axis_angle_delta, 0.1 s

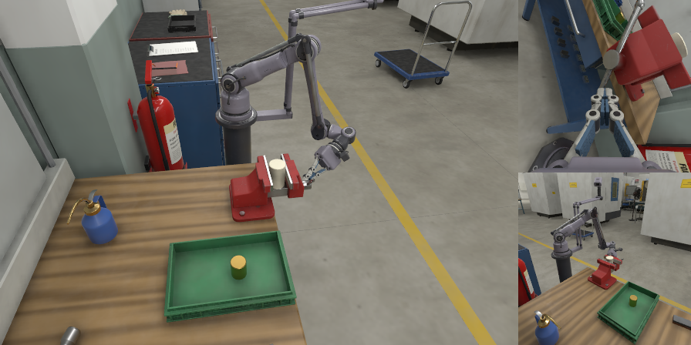R 369 195 833, 53 -76 -36, -33 -59 74, 0. Camera 1154 -77 1555, -76 11 -64, 15 99 0

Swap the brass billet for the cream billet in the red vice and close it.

position: 0.5 -0.1 -0.5; rotation: 0.15 0.79 -0.60 0.1; gripper: 0.0
